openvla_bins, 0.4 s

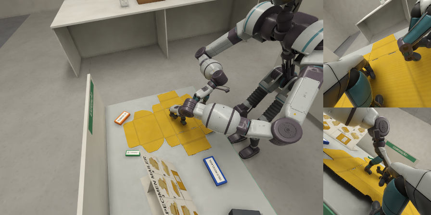R 240 -1 1208, -27 79 55, -85 7 -52, 30, tips 25 24 132, 24 93 135, 8 55 93. L 106 84 1177, 6 69 72, 64 53 -56, 33, tips 26 -20 133, 24 -93 135, 8 -54 93. Base. Camera 904, -8 -70 -71

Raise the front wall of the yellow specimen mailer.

124 120 118 122 119 136 51 128 128 128 128 128 128 128 128 128 128 128 128 128 128 128 70 128 128 128 128 128 128 128 128 128 128 128 128
